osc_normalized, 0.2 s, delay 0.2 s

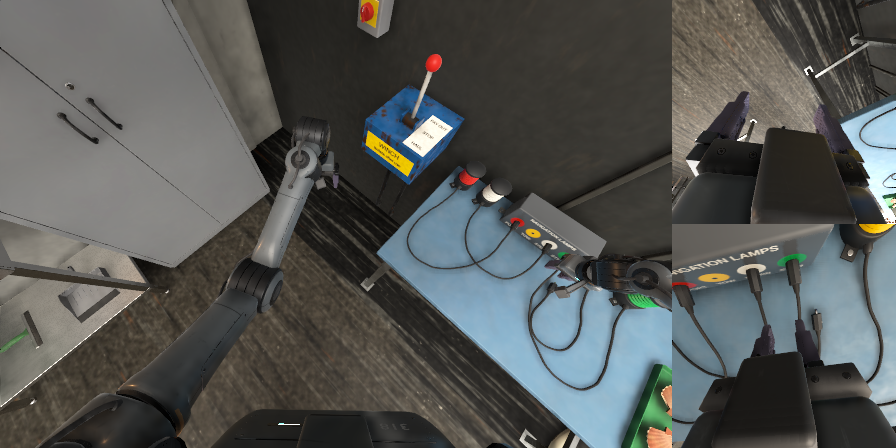R 360 -690 93, 25 -24 -94, -69 -72 0, 32. L 610 61 183, 0 0 -100, 0 -100 0, 94. Base. Camera 216 1 811, 37 1 -93, 2 -100 0

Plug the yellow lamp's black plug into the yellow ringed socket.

[-0.104, -0.052, -0.041, 0.000, 0.000, 0.000, 0.31, 0.000, 0.000, 0.000, 0.000, 0.000, 0.000, -1.00, 0.000, 0.000, 0.000]
